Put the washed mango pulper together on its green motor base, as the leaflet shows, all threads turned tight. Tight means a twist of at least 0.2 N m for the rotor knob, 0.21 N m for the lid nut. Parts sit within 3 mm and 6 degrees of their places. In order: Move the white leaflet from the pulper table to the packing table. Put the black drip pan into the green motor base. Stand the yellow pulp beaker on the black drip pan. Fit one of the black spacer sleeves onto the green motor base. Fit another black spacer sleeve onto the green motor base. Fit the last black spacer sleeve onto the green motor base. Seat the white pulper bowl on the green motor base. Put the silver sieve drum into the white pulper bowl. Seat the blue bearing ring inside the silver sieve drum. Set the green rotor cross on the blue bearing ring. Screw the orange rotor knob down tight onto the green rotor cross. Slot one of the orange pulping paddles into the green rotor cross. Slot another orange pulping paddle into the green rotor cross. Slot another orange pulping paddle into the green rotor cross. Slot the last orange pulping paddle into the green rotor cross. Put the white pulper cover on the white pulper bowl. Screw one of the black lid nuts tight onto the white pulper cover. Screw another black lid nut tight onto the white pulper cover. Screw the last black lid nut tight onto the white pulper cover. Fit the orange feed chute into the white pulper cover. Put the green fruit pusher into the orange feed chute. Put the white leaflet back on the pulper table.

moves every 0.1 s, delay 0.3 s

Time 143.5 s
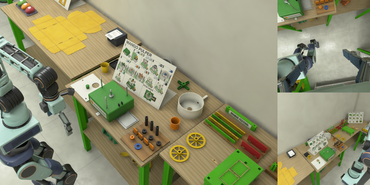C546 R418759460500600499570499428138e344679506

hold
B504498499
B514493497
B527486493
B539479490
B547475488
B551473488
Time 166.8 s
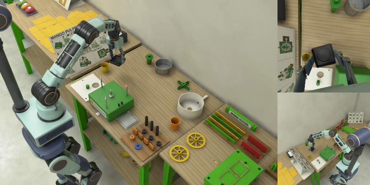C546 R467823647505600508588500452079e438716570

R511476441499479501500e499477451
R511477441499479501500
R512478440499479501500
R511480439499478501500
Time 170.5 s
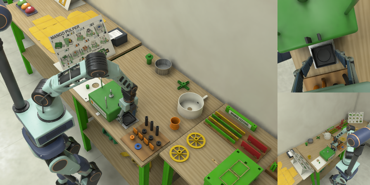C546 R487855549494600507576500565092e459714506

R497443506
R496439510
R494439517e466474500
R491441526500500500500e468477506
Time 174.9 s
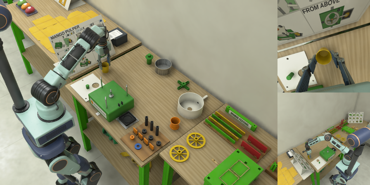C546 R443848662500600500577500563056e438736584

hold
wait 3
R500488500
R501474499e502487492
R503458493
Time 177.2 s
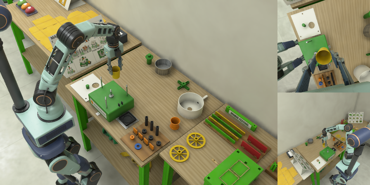C546 R469799593501600501577499563055e430690526

R521520445
R519534451e514507481
R516545460e524513482
R511554471
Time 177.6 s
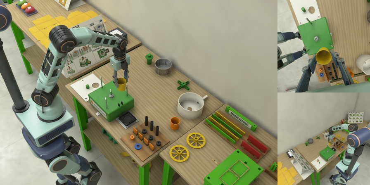C546 R480801567500600500578500563055e425686516

R507558481
R504552490
R502544496
R500531499
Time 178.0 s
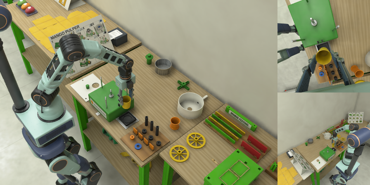C546 R486821551499600500578501563055e435692509

R499520500
R500509501500500499500
hold
hold
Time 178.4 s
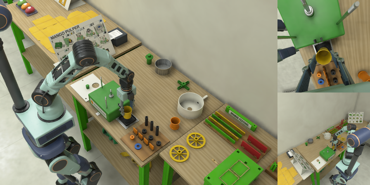C546 R487838549500600500578500563055e446700510

hold
R500505499
R499510499
R500512500
R500509500
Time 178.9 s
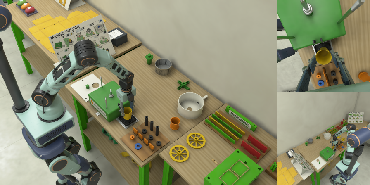C546 R487840550501600500578500563055e447701511

R500507500
R500507500
R500504500
hold
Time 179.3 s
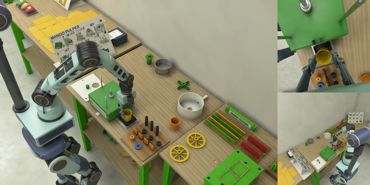C546 R487844549501600500578500563055e450704512

hold
R500502500500500500517
hold
hold
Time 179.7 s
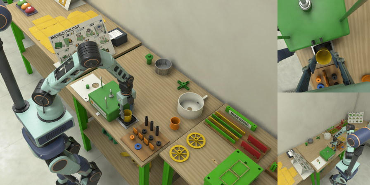C546 R486845549501600500578500563055e451704512

hold
R500493500
R501483500
R503469499
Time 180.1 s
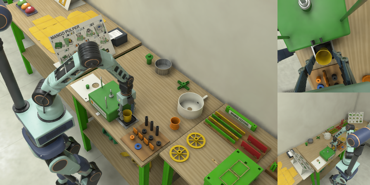C546 R486846549501600500578500563072e451705513

R507455497500502500500
R519453493501505500464
R534462488501508500500
R547479483500512501500
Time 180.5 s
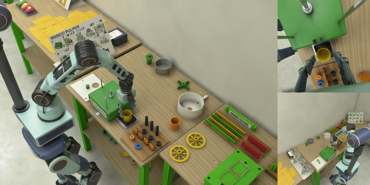C546 R487839549501600500578499563072e447701511

R554497480500514501500
R547513483500512500500
R531525488499508499500
R516526494499504499500e519520498
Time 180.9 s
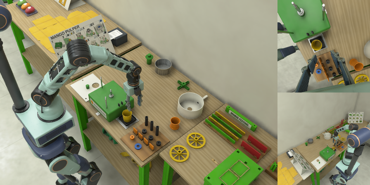C546 R500822544501600500585499553052e443698506

R507521498e512513497
R502513498e506506499
R500506500e502501501
hold
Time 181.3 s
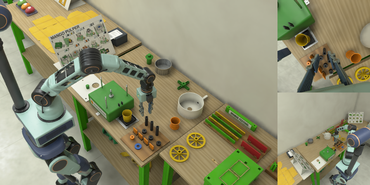C546 R515830539500600500591500542036e453708505

hold
hold
R500509500
R500518499
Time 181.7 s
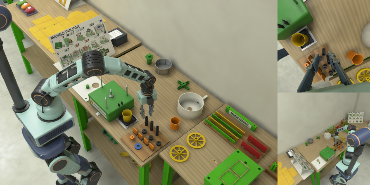C546 R516834539501600500591499542036e455710504

R500522500
R499520500
R500512500
hold
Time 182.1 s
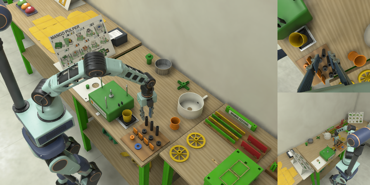C546 R516839539501600500591499542036e457712505

hold
R500499500500500500464
R500500500
hold
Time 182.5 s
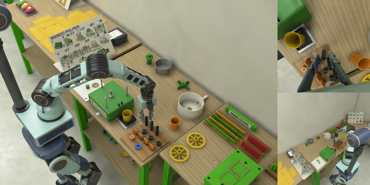C546 R516843539501600500591499542036e459714505

hold
hold
hold
hold
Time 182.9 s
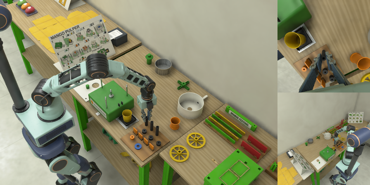C546 R516843539501600500591499542017e459714505

hold
R500489500
R500476500
R498464502
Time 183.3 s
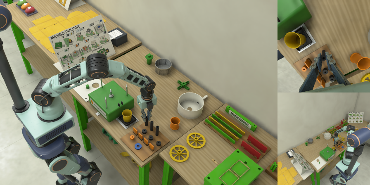C546 R516843539501600500591499542016e459714505

R496457506
R490451516
R483450525
R476453534
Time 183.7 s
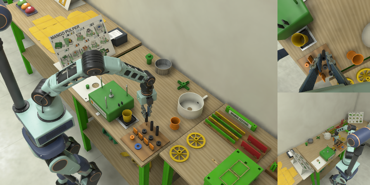C546 R515832539502600500591499542016e455709505

R472460539
R469466544
R468469546
R468473546e483490515
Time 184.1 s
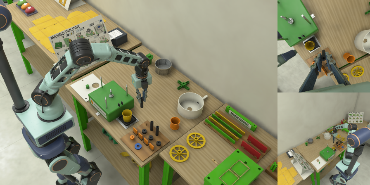C546 R507811551502600500591498542016e444698509

R470476543
R475483537
R480492529
R489503516
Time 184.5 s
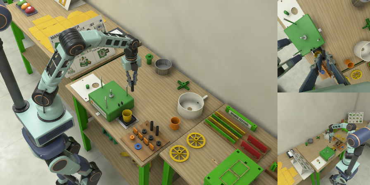C546 R493798571502600499591499542016e434691517

R496510505
R500509500
hold
hold
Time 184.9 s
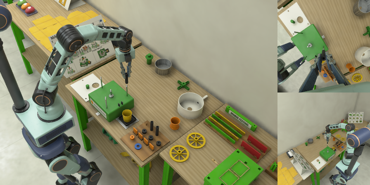C546 R485796581501600499591499542016e431690521

hold
R500504500
R499509500
R499512500
R500514500
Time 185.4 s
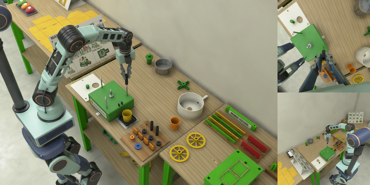C546 R485798581501600500591499542016e432690521

R500521500
R500528500
R500531500
R499531500
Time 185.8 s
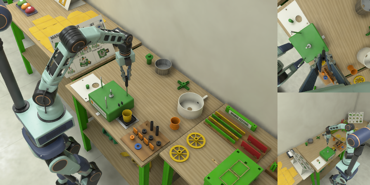C546 R485802581501600500591499542016e434691522

R499529500
R500527500
R500520499
R500513500
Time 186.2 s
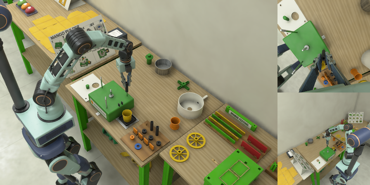C546 R485815581501600500591500542016e440696524

R499505500
hold
hold
R500502500500500500514
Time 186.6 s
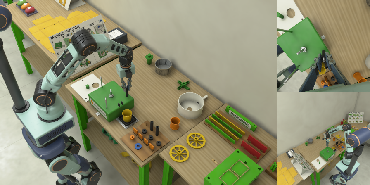C546 R485824581501600500591499542016e444699526

hold
hold
hold
hold
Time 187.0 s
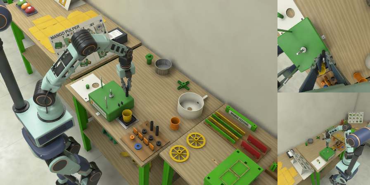C546 R485824581501600500591499542019e444699526

hold
R500493500
R500482500
R502472497e489490490
R506467491
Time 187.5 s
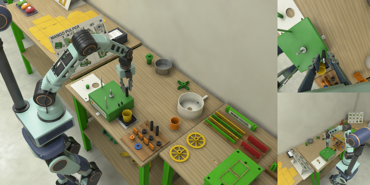C546 R485825581501600500591499542030e444699526

R516473479500501501506
R526486464500502501500
R535500452500502500500
R539510447500502500500
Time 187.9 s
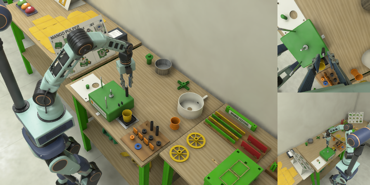C546 R486814579502600500591498542030e440695523

R539515447500502500500
R539517448500503500500
R538520449
R536524451500502499500e521523477
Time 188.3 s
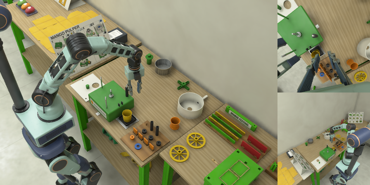C546 R500812560501600500592499539036e441696514

R530528459e520524480
R520531471499501499500e518522487
R511529485499501499500e514517494
R505522495e509511499
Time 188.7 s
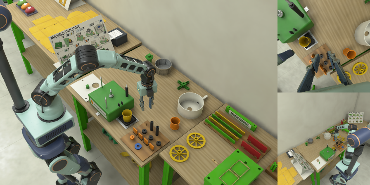C546 R517821538500600500593499536036e450705504

R501513499e505505501
Re501501501
hold
hold
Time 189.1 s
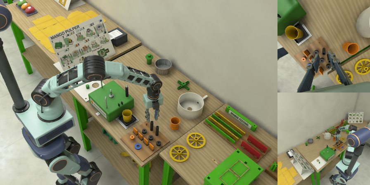C546 R523833530501600500594499535036e457713500

hold
R500509500
R500518500
R500523500
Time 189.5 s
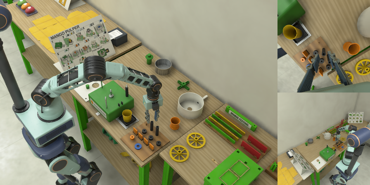C546 R523834530501600500594499535036e457713500

R500520500
R500512500
hold
hold
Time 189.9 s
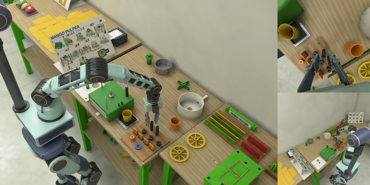C546 R523840530501600500594499535036e460716501

R500500500500500500464
hold
hold
hold
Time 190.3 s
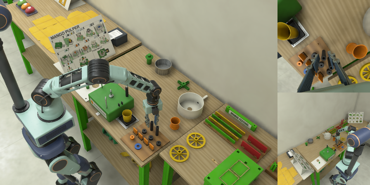C546 R523843530501600500594499535036e461718501

hold
hold
hold
hold
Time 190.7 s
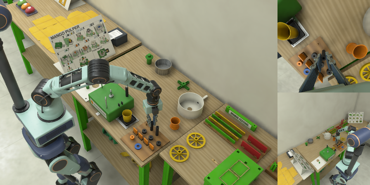C546 R523843530501600500594499535016e461718501

R500489500
R500477500
R498466502
R495460505
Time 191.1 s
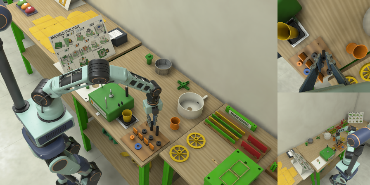C546 R523843530501600500594499535016e461718501

R486454512
R476454521
R467460529
R461468535
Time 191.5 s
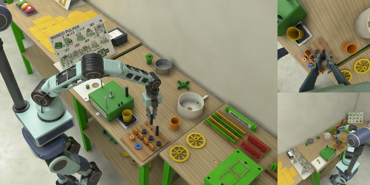C546 R522827531502600500594498534016e455710501

R458475538
R456479539
R456481540
R457482539e475485513
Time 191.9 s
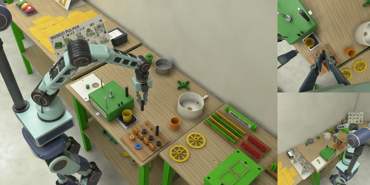C546 R507811544502600500594498535016e442697506

R456482539
R456482538
R456481539
R456481540
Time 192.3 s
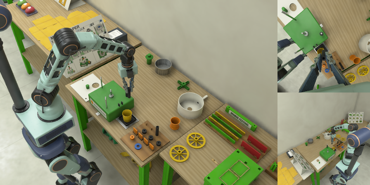C546 R487803561502600499594498535016e429688514

R456482540
R456483539
R456487539
R458493537
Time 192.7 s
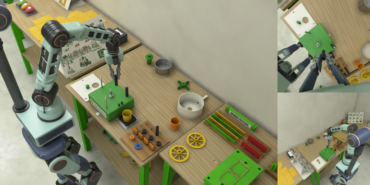C546 R468795578502600500594498535016e417683520

R467506530
R478516521
R489519510
R497516503
